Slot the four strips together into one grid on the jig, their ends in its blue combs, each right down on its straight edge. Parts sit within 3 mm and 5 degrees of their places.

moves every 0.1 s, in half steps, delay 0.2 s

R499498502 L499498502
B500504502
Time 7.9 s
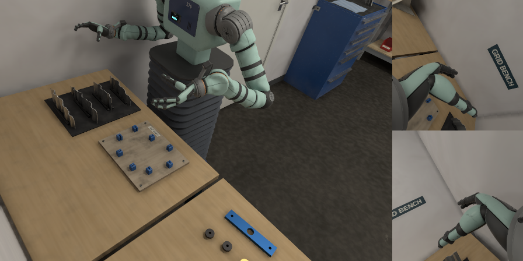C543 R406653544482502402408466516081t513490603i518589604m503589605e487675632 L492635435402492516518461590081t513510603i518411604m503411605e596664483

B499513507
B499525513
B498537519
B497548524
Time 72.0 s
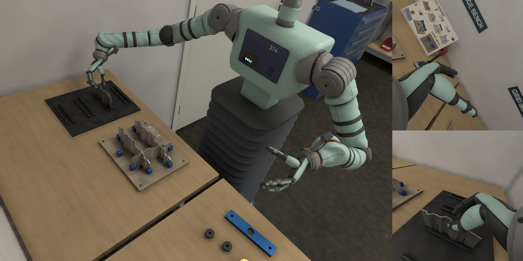C543 R424695509538582457425500433017t513524605i518553606m503553606e493649561 L568635366401492513515461591081t513510603i518411604m503411605e671664416

R508522494501500501500t500503500i500498500m500497500
R506510497t500504499i500496499m500498499
R503500500t501508497i500494498m501497499
Rt500499500i500501500m500499500
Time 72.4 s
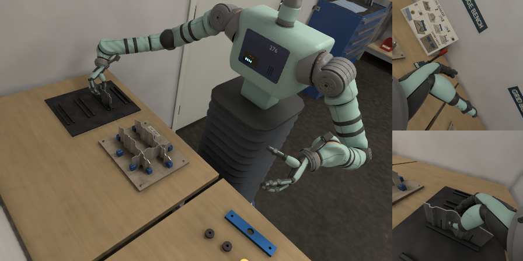C543 R426702507538582457426500433009t513529604i518550605m503551605e494652558 L568635366401492513515461591081t513510603i518411604m503411605e671664416

Rt500502500i500499500m500499500
Rt500507498i500496499m500498499
Rt501513495i499491497m500496498
R501496499t499495502i500504501m500501501
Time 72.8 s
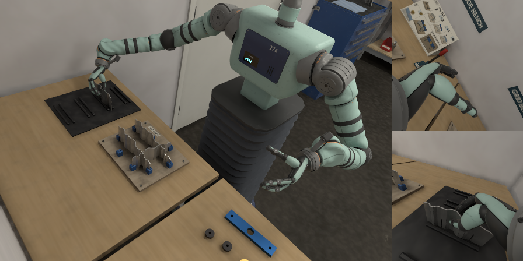C543 R426702507538582457426500433004t513532603i518548604m503550605e494652558 L569635366401492513515461591081t513510603i518411604m503411605e671664416

Rt499492503
R501496499t500491503i501505502
Rt500496501i500502501
Rt500499500
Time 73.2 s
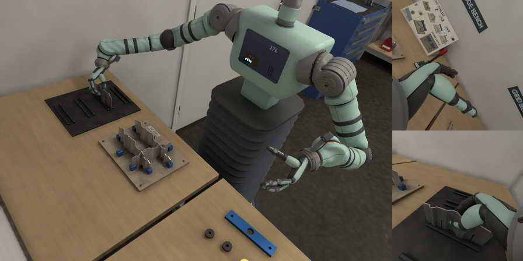C543 R426702507538582457426500433007t512530605i518549605m503549605e494652558 L568635366401492513515461591081t513510603i518411604m503411605e671664416

Rt500501499
Rt501509498i500492498m500493497
hold
Rt501507499i500492498m500493498
Rt500504500m501496499
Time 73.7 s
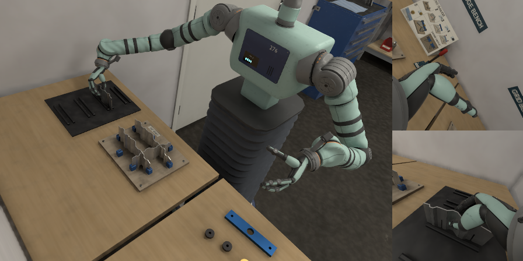C543 R425702507538582457426500433007t513529604i518549605m503549605e494652558 L568635366401492513515461591081t513510603i518411604m503411605e671664416

Rt501507499i499493497m501495498
Rt501510498m501494497
Rt501513496i499493497m500493496
Rt501515494m500492495
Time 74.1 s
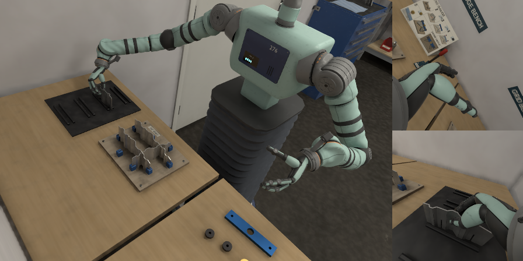C543 R425702507538582457426500433000t513533605i518544604m504543603e494652558 L568635366401492513515461591081t513510603i518411604m503411605e671664416

Rt500513494i500492496
hold
hold
hold
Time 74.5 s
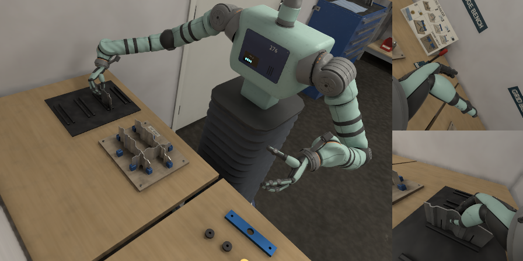C543 R425702507538582457426500433000t513534605i517544604m504542603e494652558 L568635366401492513515461591081t513510603i518411604m503411605e671664416

R501488501
R501478501
R503460503
R503440503499498499500
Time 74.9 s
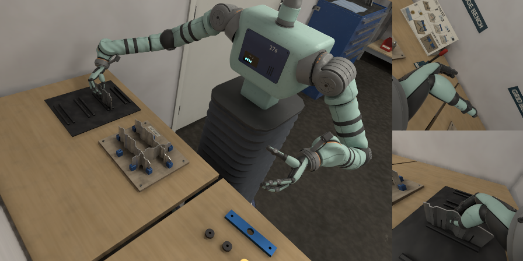C543 R425702507538582457426500433000t513533604i518543604m504542602e494652559 L568635366401492513515461591081t513510603i518411604m503411605e671664416

R501426501
R503424500
R503438500
R500458500
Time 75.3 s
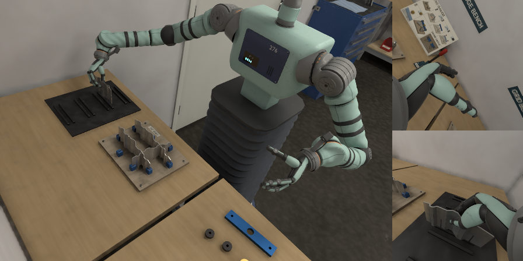C543 R425690508539582458426500433000t513533604i518543604m504542602e494648564 L568635366401492513515461591081t513510603i518411604m503411605e671664416

R500478500
hold
R503496500
hold
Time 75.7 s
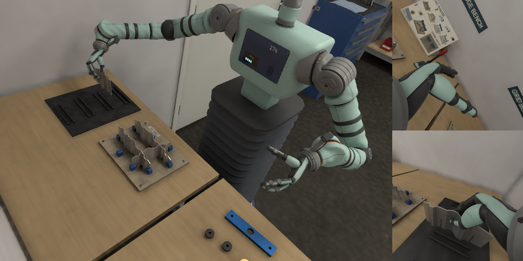C543 R425681507539582457426500433000t513533604i518543604m504542602e493644567 L569635366401492513515461591081t513510603i518411604m503411605e671664416

R503496500500502500500
R505490494500506500500
R511484488500510500500
R520480478500518500500
R530476465501526501500
